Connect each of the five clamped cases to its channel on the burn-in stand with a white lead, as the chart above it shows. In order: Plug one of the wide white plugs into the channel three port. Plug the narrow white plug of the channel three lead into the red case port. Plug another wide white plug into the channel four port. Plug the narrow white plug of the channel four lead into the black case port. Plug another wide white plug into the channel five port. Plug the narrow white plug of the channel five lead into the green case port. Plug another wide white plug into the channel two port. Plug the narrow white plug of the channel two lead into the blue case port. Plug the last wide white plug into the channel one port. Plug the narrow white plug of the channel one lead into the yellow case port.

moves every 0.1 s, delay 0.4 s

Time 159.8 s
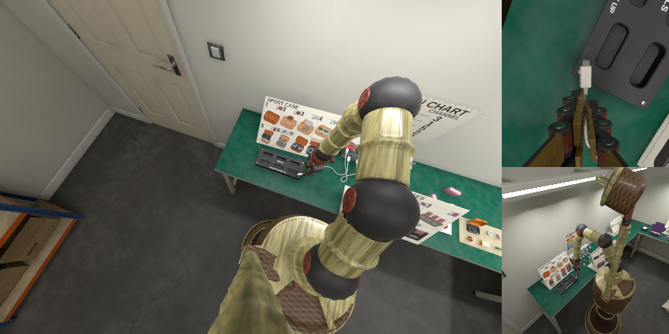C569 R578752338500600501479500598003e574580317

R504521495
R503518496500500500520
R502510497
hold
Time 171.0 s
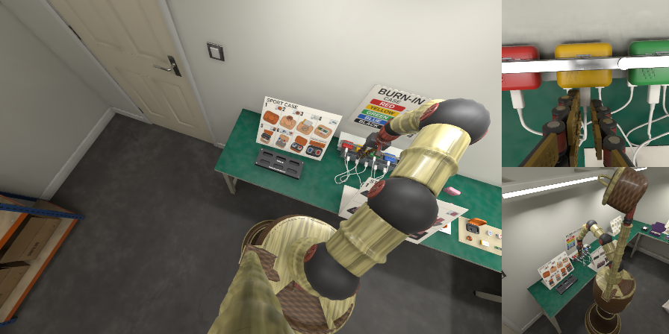C569 R648738363499600499594500466011e608587312

R498498498500500500511
hold
hold
hold
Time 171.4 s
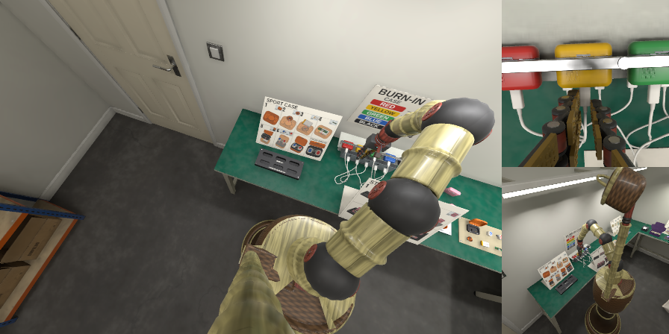C569 R647738362500600500594500466011e607586310

hold
hold
R499496499
R499486497
R499475493500502500523
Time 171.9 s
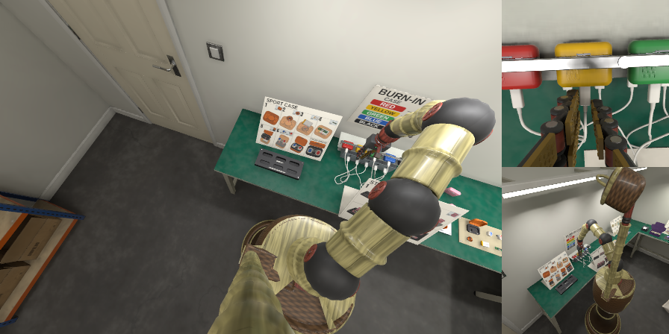C569 R647738361500600500594500466020e607586309

R504469484499510500500
R511469475498518500500
R519468466496526499500
R523468462495531499500
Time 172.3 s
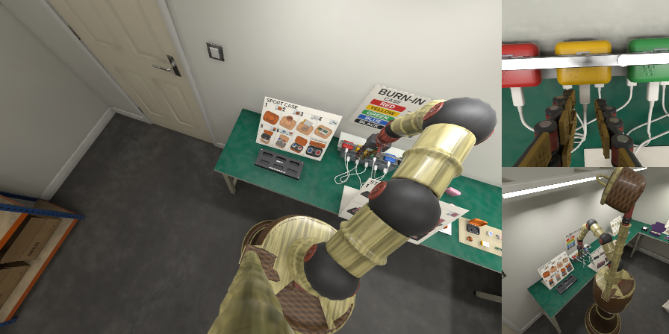C569 R647734360500600500594500465022e606582307

R525468460495533499500
R524468459495533499500
R524467459495533498500
R523467459495534498500
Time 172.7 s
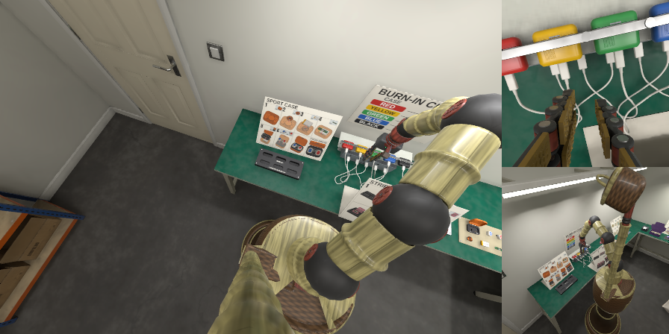C569 R653723350500600497581498441028e608572299

R524466459494534498500
R524466459494533498500
R524467459494533497500
R523468459494533497500
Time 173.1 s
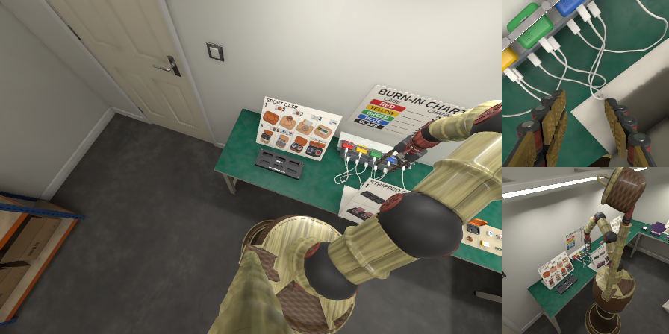C569 R663711334499600491546492411045e610564289

R521472461493531498500
R519478465492527498500
R512494474491518499500
R504508483490510501500
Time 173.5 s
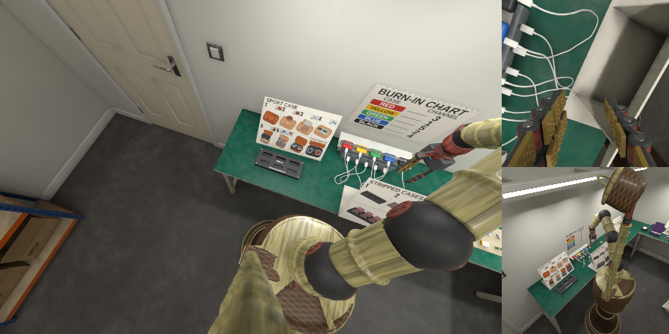C569 R673698318496599485500485401045e612559280

R499511492
Re504514505
hold
hold
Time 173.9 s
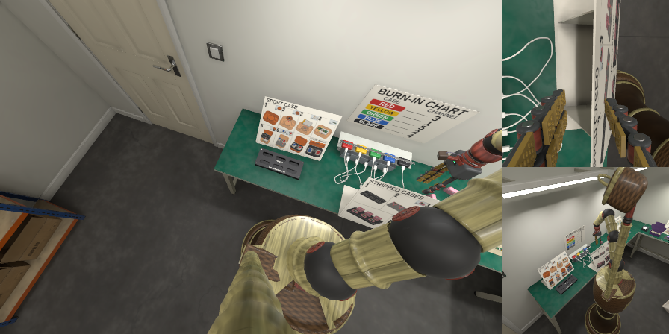C569 R680692306491597477468475408045e617561278

hold
hold
hold
R499500500
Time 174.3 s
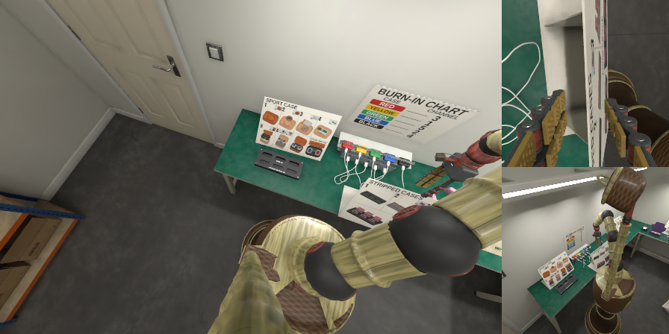C569 R680694305490596473467471410045e617562278

hold
hold
hold
R498506498494500502485
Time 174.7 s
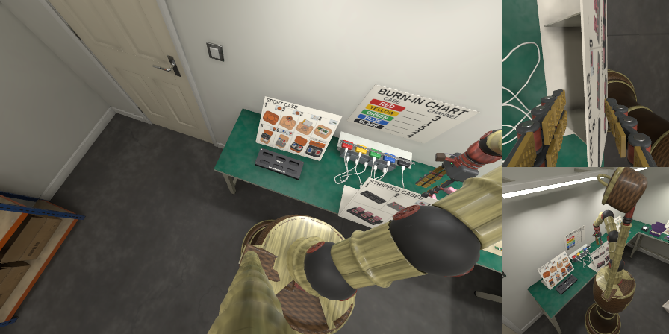C569 R680695305490596473467471410045e617563278

R497514496489500504500
R496521495488500505500
R497520493489500503500
R496518491491500503500
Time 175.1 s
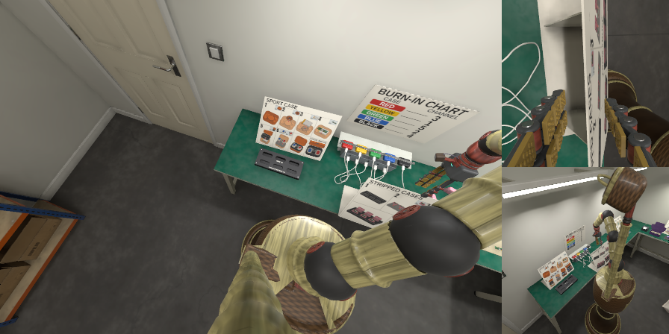C569 R681695305489595471467469411045e618564280

R495515491494500502500
R496508494497500501500
hold
hold
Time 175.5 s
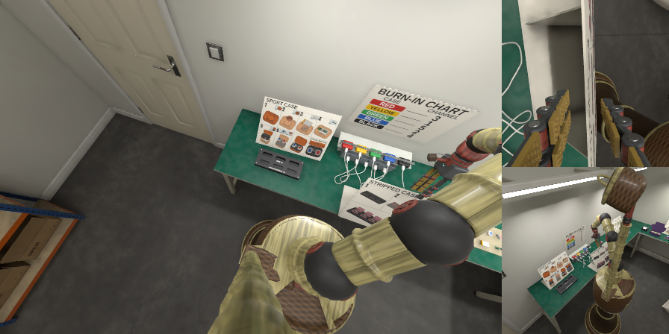C569 R679704302484588456470453417030e623576285

R498498500500500500470
hold
hold
R499498499
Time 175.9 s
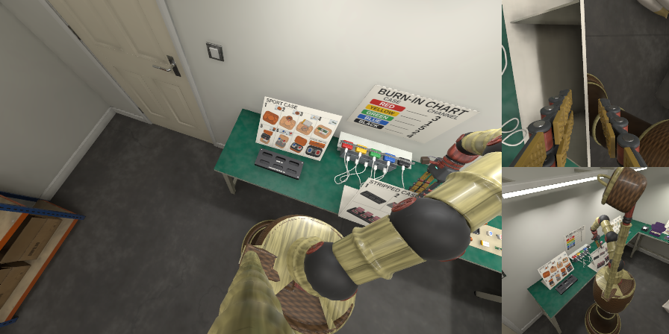C569 R679707301483587454470451418030e624578287

hold
hold
hold
hold
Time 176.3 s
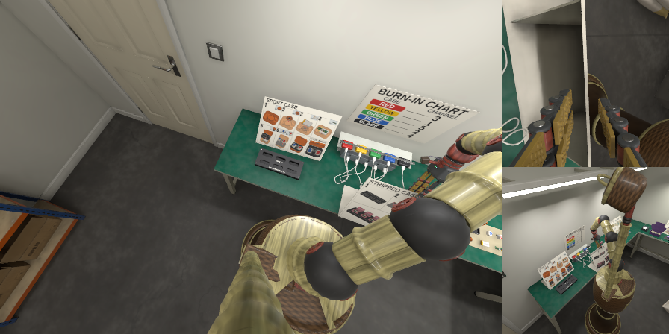C569 R678707301483587454470450418029e624578287

hold
hold
hold
hold
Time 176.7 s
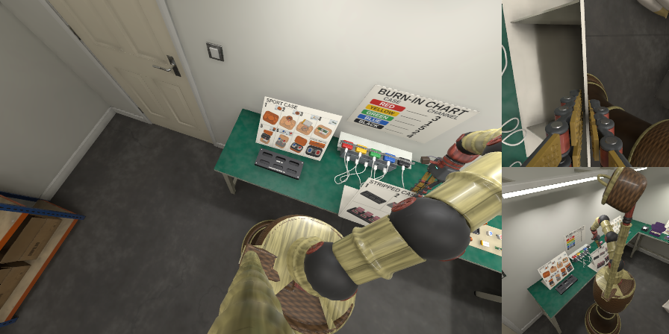C569 R679707301483587454470450418003e624578287

hold
hold
hold
hold
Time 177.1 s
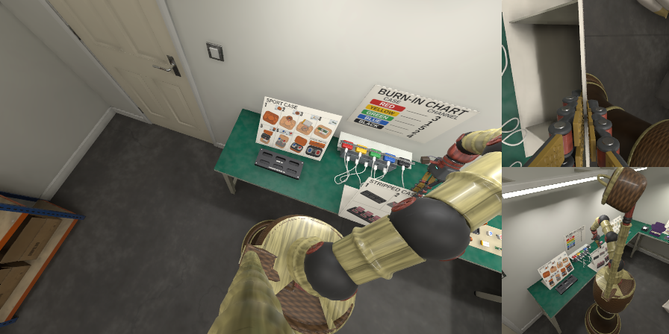C569 R679707301483587454470450418002e624578287

R497497498
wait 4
R496498506
R493497513500501500500
R491497518500502500500
R491497519
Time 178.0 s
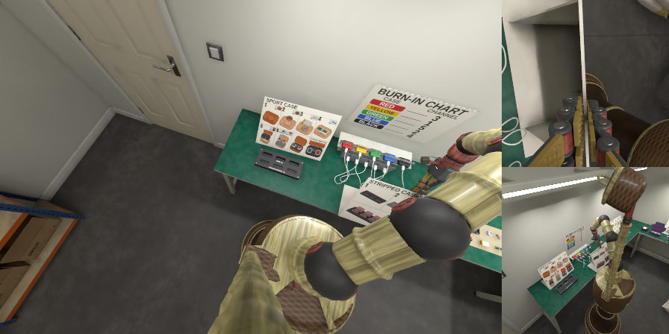C569 R678707300483587454470450418002e624578286

R492498518500502499500
R492497517
R493498514501502500500
R494499510500501500514
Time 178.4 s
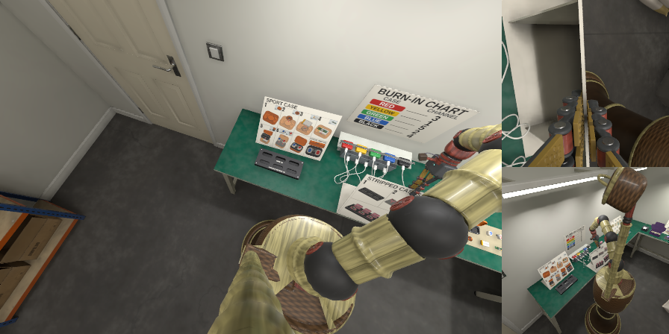C569 R676707307482587454469450419002e623579289

R496499505500501500500
hold
hold
hold
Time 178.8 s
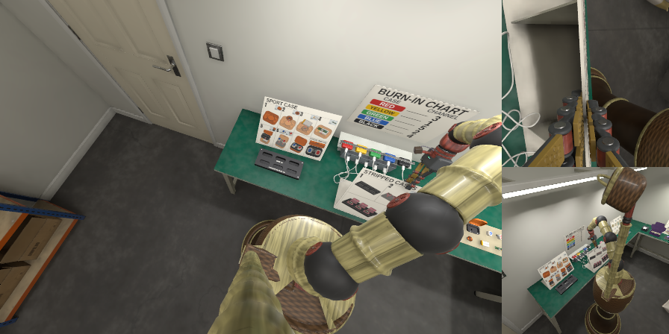C569 R673707312481587454467450420002e622581292

R499498500
hold
hold
hold
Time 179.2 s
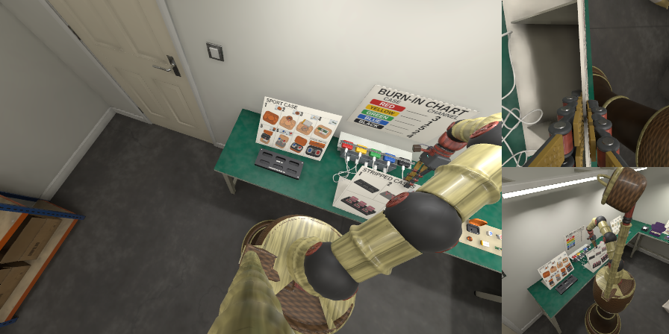C569 R673707313481587454467450420002e621581293

hold
hold
hold
R500488503503500498530
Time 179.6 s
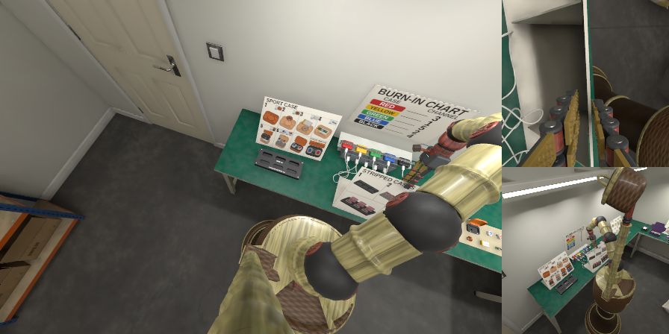C569 R673707313481587454467450420020e622581293

R502477508507500497500
R504466511511499495500
R502464509513498494540
R500466503517496490540
R497472495521494487540
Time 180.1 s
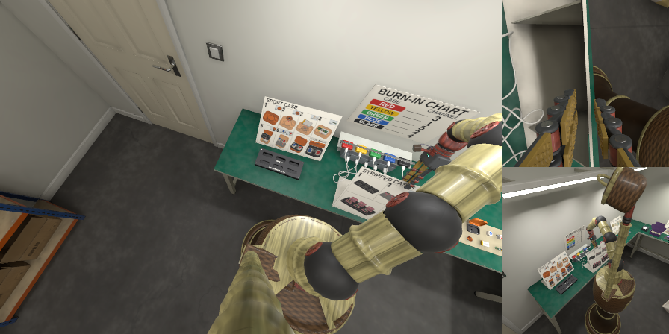C569 R674703315483589458466454418020e619577291

R495475490522492485539
R495476488521491484500
R496477490519491484500
R496481492517492485500
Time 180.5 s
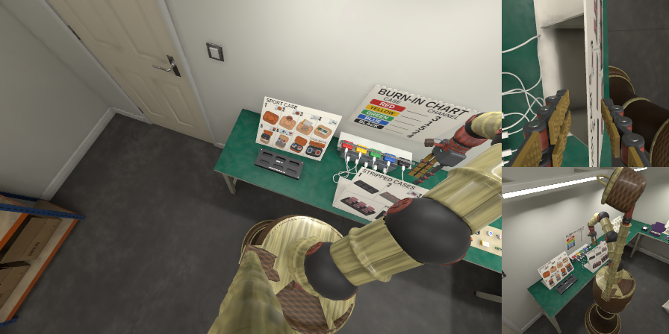C569 R675692317494597475466474410046e610558280

R497485495513495488500
R498489496509497492500
R499493498504498496500
hold
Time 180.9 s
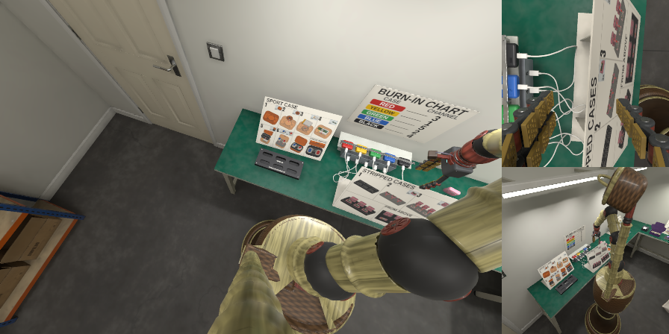C569 R674683314517598504475508403080e596542266

hold
hold
hold
hold
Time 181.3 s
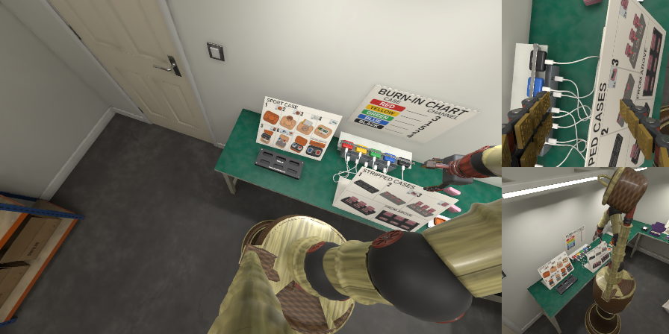C569 R674679313527595516481521404080e592539262

hold
hold
hold
hold
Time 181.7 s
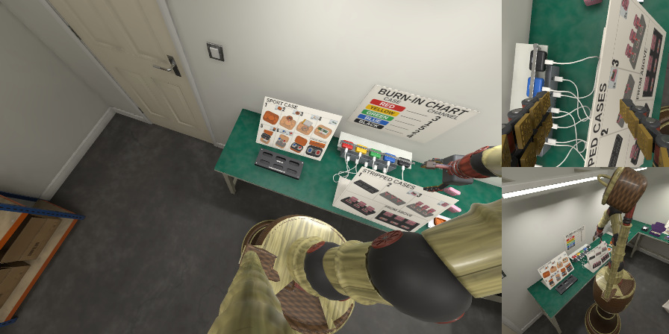C569 R674679312526595516481521404080e592539262

hold
hold
hold
hold
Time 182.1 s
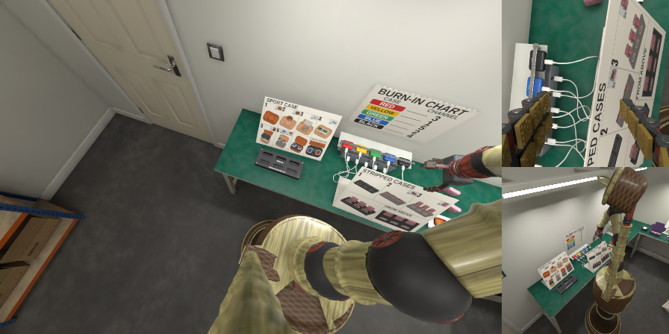C569 R674679312526595515481521404080e592539262

hold
hold
hold
hold
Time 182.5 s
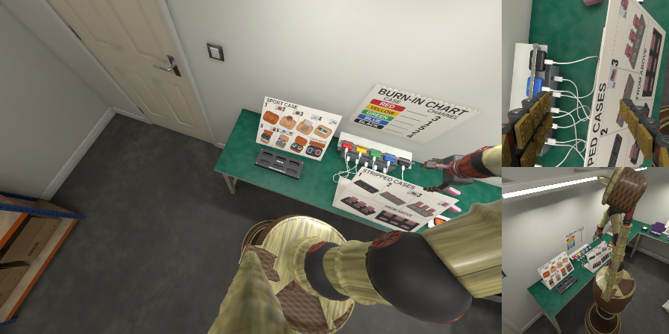C569 R674679312526595515481521404080e592539262

done
